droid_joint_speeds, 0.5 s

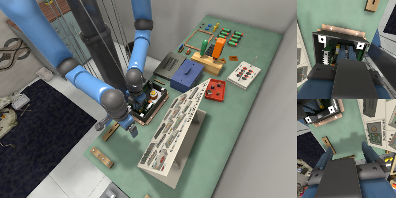R joints -18 5 100 0 -105 -88, 445 -97 142, 0 0 -100, 96 28 0, 94. L joints -39 -10 97 4 -80 -28, 321 5 43, 6 -13 -99, -92 -40 0, 12. Torso joints 816. Base. Camera 761 -100 780, -51 21 -83, 50 86 -9

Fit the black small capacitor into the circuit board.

[0.00, 0.00, 0.00, 0.00, 0.00, 0.00, 0.00, 0.00, 0.00, 0.00, 0.00, 0.00, 0.00, 0.71, 0.001, 0.000, 0.000, 0.000]
